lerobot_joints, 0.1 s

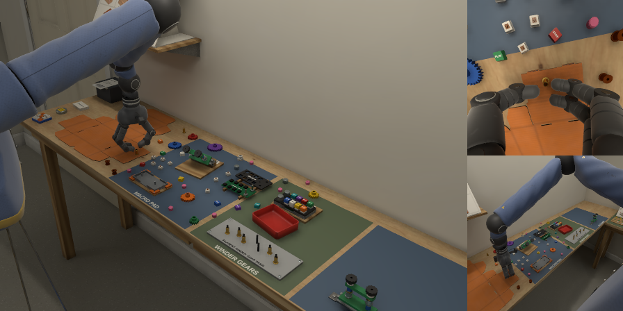R joints 110 -14 -119 98 -54 15 16, 571 304 827, 0 0 -100, -99 -11 0, 17, tips 0 -21 159, 15 19 160, -15 19 160. Torso joints 643. Base. Camera 224 -1321 1699, 37 79 -49, 91 -42 1
{"j1.pos": 109.9, "j2.pos": -14.2, "j3.pos": -118.6, "j4.pos": 97.9, "j5.pos": -54.2, "j6.pos": 14.5, "j7.pos": 15.5, "grip.pos": 11, "thumb_x.pos": 0.0, "thumb_y.pos": -20.9, "thumb_z.pos": 158.9, "index_x.pos": 15.2, "index_y.pos": 18.9, "index_z.pos": 159.9, "middle_x.pos": -15.2, "middle_y.pos": 18.7, "middle_z.pos": 159.9, "t1.pos": 643.5, "forward.pos": 0.0, "left.pos": 0.0, "turn_left.pos": 0.0}

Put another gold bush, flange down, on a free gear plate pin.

{"j1.pos": 109.2, "j2.pos": -14.3, "j3.pos": -119.1, "j4.pos": 97.9, "j5.pos": -54.0, "j6.pos": 13.9, "j7.pos": 15.5, "grip.pos": 9, "thumb_x.pos": 0.0, "thumb_y.pos": -17.4, "thumb_z.pos": 158.4, "index_x.pos": 15.2, "index_y.pos": 17.0, "index_z.pos": 159.9, "middle_x.pos": -15.2, "middle_y.pos": 16.7, "middle_z.pos": 159.9, "t1.pos": 643.5, "forward.pos": -0.1, "left.pos": 0.1, "turn_left.pos": 0.0}
